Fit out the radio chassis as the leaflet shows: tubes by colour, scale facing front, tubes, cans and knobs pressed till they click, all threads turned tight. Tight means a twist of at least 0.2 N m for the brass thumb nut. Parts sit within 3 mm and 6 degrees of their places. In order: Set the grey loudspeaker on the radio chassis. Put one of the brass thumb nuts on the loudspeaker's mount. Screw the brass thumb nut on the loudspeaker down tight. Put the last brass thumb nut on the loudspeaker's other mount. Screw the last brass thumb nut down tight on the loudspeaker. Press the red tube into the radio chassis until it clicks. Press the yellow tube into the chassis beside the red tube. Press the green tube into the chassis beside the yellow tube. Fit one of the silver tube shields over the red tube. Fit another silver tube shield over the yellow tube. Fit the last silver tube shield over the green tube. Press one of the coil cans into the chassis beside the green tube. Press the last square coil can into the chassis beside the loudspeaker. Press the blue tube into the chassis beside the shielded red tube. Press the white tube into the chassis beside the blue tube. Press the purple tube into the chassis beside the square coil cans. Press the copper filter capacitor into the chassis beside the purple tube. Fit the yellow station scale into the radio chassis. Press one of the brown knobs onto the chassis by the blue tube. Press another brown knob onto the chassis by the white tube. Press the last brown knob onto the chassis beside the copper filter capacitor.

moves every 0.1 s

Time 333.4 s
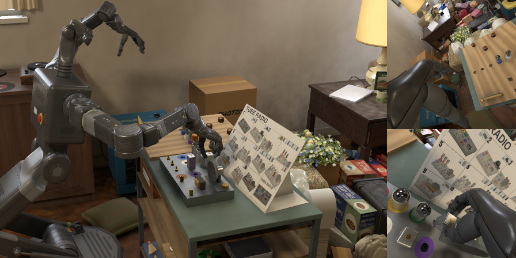C523 R520717705500600500594501534022t514527624i523564625m506564625r490543556l478542551e449671634 L429647833500600500412500452096t515512623i521394624m504394625r487393622l472396602e356635869

hold
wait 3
R499498501
R499498502
hold
hold
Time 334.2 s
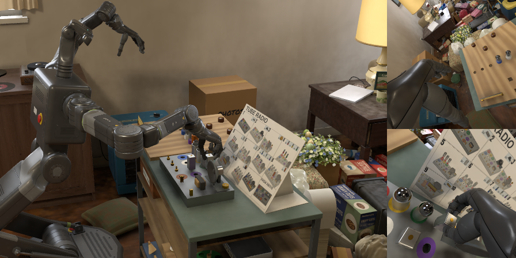C523 R520719706500600500594500533022t514527624i523564625m506564625r490543556l478542551e449671634 L429647833500600500412500452096t515512623i521394624m504394625r487393622l472396602e356635869

hold
R499499500500500499500
R500499501
R501500501499501499500
R500502501
R499504501
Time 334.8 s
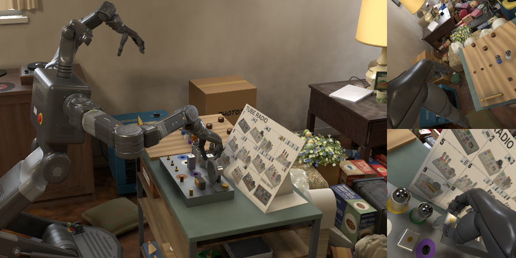C523 R520720706501600499595499533022t514527624i523564625m506564625r490543556l478542551e450672635 L429647833500600500412500452096t515512623i521394624m504394625r487393622l472396602e356635869

R499504500t502526491m499484492
R499504500
R499504500
R499504500
R499504500
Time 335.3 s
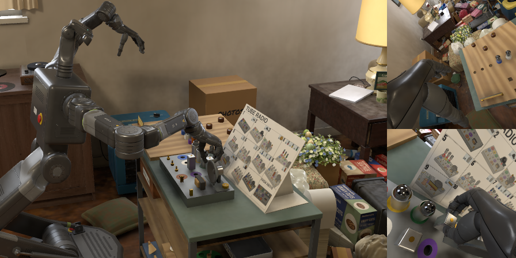C523 R520723706501600499595499533022t514527624i523564625m505564625r490543556l478542551e450672635 L429647833500600500412500452096t515512623i521394624m504394625r487393622l472396602e356635869

R499503500
R499503500
R498505500
R498507500
R498508500
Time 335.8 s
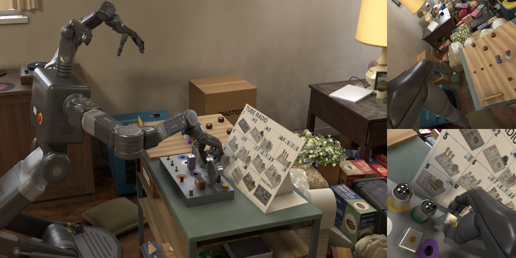C523 R520724706502600499595498533022t514527624i523564625m505563625r490543556l478542551e450672635 L429647833500600500412500452096t515512623i521394624m504394625r487393622l472396602e356635869

R499510500
R499511499
hold
hold
R498510500t502521494i499492497m500489496
Rt501507499i500497499m500496499
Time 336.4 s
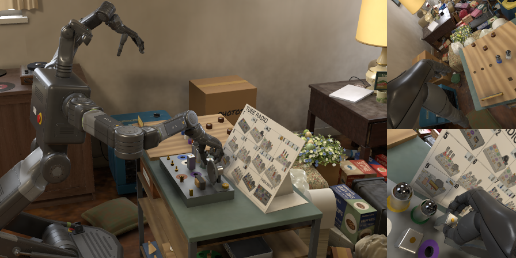C523 R521725706502600499595498533022t513526624i523563625m505563624r490543556l478542551e450672635 L429647833500600500412500452096t515512623i521394624m504394625r487393622l472396602e356635869

Rt500499500i500501500m500501500
R498506499t500499500i500501500m500501500
R498493499t500498500i500502500m500501500
R497479501t500499500i500501500
R496466507500498499500t500496500i500503500m500503500e502493501
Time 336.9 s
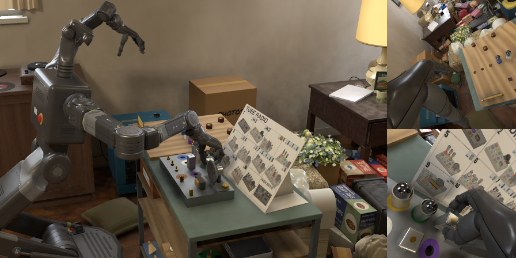C523 R520724706501600499595499533028t513524624i523567625m505566625r490543556l478542551e450672635 L429647833500600500412500452096t515512623i521394624m504394625r487393622l472396602e356635869

R494461515500496500500t501497500i500505500m500506500r500498504l501498503e508491507
R491471531500493500500t502498500i501505500m501506500l500499503e515493513
R488487545500490500500r500498507l500499504
R487496551500488500500m501501500r500500504
R486497551500488500500r500500502l501498504
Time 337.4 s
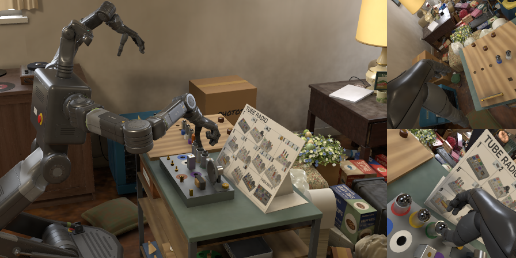C523 R516712724501600499589499546036t515521624i524572625m506573625r490541562l478541555e458669642 L429647833500600500412500452096t515512623i521394624m504394625r487393622l472396602e356635869

R485497551500488500500r500500502
R485497551500489500500l501499503
R486497550501489500500r500500502e521496532
R486497551501488500500r500500502e520495534
R486497550500488500500e519497536
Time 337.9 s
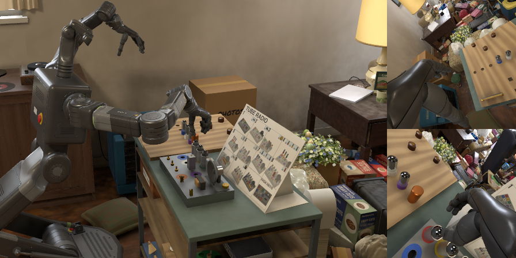C523 R509711752501600500577499564036t515521624i524572625m507572625r490541565l479539559e470668659 L429647833500600500412500452096t515512623i521394624m504394625r487393622l472396602e356635869

R486498550500488500500e518499539
R486497550501488500500e515498539
R486497550501488500500
R486497550500488500500
R486498550500489500500
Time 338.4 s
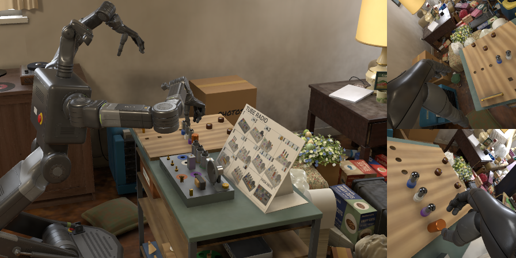C523 R501711779501600499560500580036t515521624i524572625m507572625r490541566l479539559e478667681 L429647833500600500412500452096t515512623i521394624m504394625r487393622l472396602e356635869

R486497551501489500500
R486497550501488500500e504498546
R486497549501488500500e501497546
R486499549501489500500e498500546
R488508543501490500500
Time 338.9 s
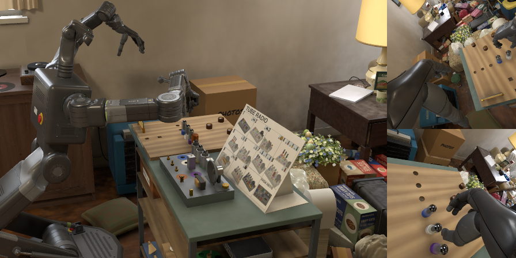C523 R494710807500600500542500591036t515521624i524572625m507572625r490541566l479539559e479667706 L429647833500600500412500452096t515512623i521394624m504394625r487393622l472396602e356635869

R491517531500492500500
R495521516
R498520505
R500511499
R500503498
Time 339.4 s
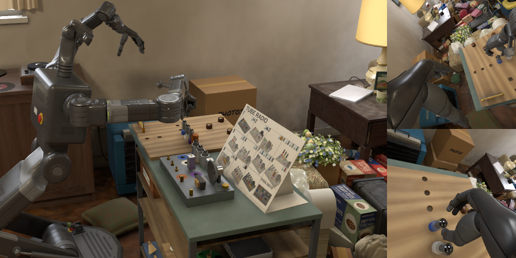C523 R492719816500600499535501594036t515521624i524572625m507572625r490541566l479539559e478672715 L429647834500600500412500452096t515512623i521394624m504394625r487393622l472396602e356635869

hold
hold
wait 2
R500499498
R500499497
hold
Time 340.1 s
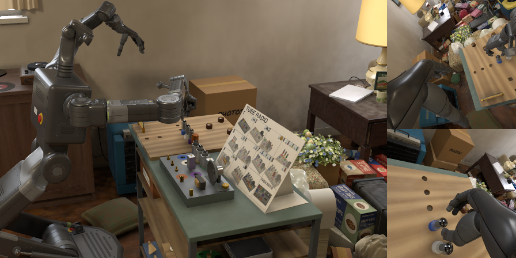C523 R492719815500600500535500594036t515521624i524572625m507572625r490541566l479539559e478672714 L429647834500600500412500452096t515512623i521394624m504394625r487393622l472396602e356635869

hold
hold
R500508499
R499517499t500502500i500498500m500498500
R499520499500499500500t500504500i500496500m500496500
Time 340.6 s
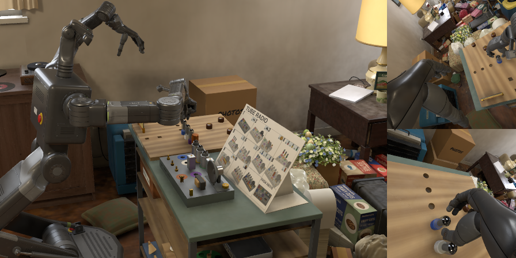C523 R492724815500600500535500594034t515522624i524571625m507571625r490541566l479539559e478675714 L429647834500600500412500452096t515512623i521394624m504394625r487393622l472396602e356635869

R499517499t500504500m500496500
R500511499t500504500i500496500m500496500
Rt500503500i500496500m500496500
Rt500503500i500496500m500496500
Rt500503500i500496500m500496500
Rt500504500i500496500m500496500
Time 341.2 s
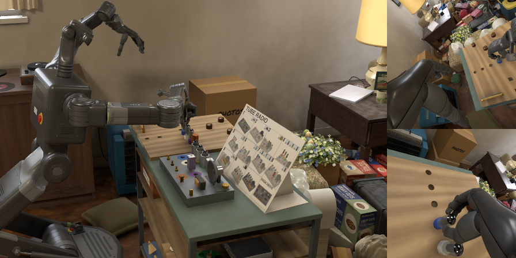C523 R492729815500600500534500594023t515527624i524565625m507565625r490541566l479539559e478678714 L429647833500600500412500452096t515512623i521394624m504394625r487393622l472396602e356635869

Rt500499500i500498500m500501500
Rt501510498i499497499m500496499r500500499
Rt502520493i498492497m499492496r500500497l500500498
R499497498t502521493m499491496l501500497
R499489499t501518494i499491497r500500497e500492500
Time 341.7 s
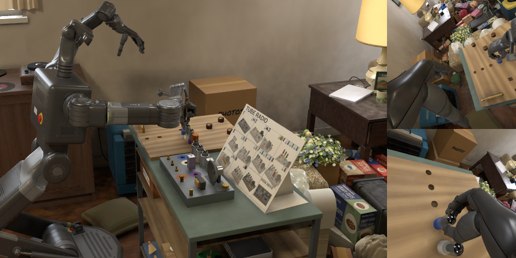C523 R492729815500600500534500594019t515530624i523564625m506563625r490541564l479539558e478677714 L429647834500600500412500452096t515512623i521394624m504394625r487393622l472396602e356635869

R499479501i499490497m500490497r500500497l501501497
R494472511
R489472519r500500497l500500498
R485479508500501500500l500500498
R484490487500503500500t501518495r499501497l500500498
